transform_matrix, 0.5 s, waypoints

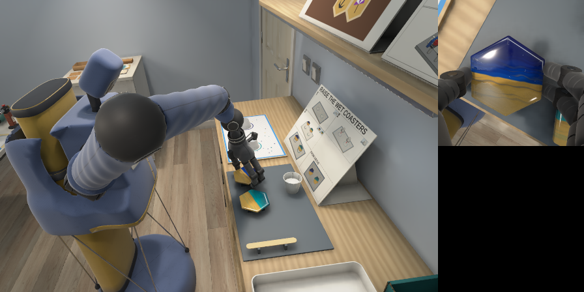R 602 -114 40, 16 13 -98, 59 -81 -1, 91, tips 0 -62 177, 15 51 178, -15 52 178. Base. Camera 574 -976 746, -7 83 -55, 100 2 -8
matrix: 0.793 0.586 0.164 0.602 0.572 -0.810 0.128 -0.114 0.208 -0.007 -0.978 0.040; gripper: 0.091; thumb: 0.000 -0.062 0.177; index: 0.015 0.051 0.178; middle: -0.015 0.052 0.178
base: 0.000 0.000 0.000

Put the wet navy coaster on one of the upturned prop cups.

matrix: 0.793 0.587 0.164 0.603 0.573 -0.810 0.128 -0.091 0.208 -0.007 -0.978 0.081; gripper: 0.076; thumb: 0.000 -0.050 0.177; index: 0.015 0.041 0.178; middle: -0.015 0.043 0.178
